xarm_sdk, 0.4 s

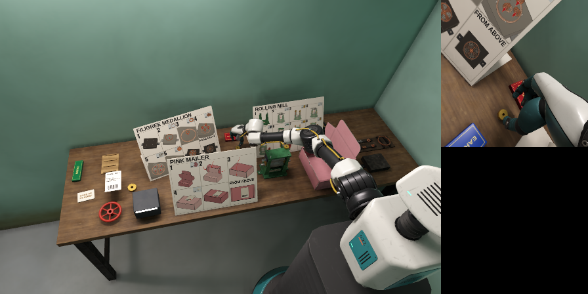R 224 -809 76, -1 1 -100, 51 -86 -2, 25, tips 15 19 125, 15 75 125, 6 43 74, -10 40 66, -22 39 60. Base. Camera 569 198 1319, -15 -61 -77, -98 20 3
arm.set_servo_cartesian([223.7, -808.9, 75.7, -179.0, 0.3, 30.4])
arm.set_gripper_position(224)
arm.move_thumb(14.6, 19.0, 124.6)
arm.move_index(15.5, 75.1, 125.3)
arm.move_middle(6.0, 43.4, 73.9)
arm.move_ring(-10.0, 40.3, 66.1)
arm.move_little(-21.5, 38.7, 60.0)
base.move(0.0, 0.0, 0.0)

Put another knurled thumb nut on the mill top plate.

arm.set_servo_cartesian([211.9, -811.6, 71.0, -179.8, 0.0, 30.5])
arm.move_thumb(14.2, 18.4, 124.3)
arm.move_index(15.2, 75.7, 125.0)
arm.move_middle(6.0, 43.5, 74.1)
arm.move_ring(-10.1, 40.5, 65.4)
arm.move_little(-21.1, 39.2, 59.7)
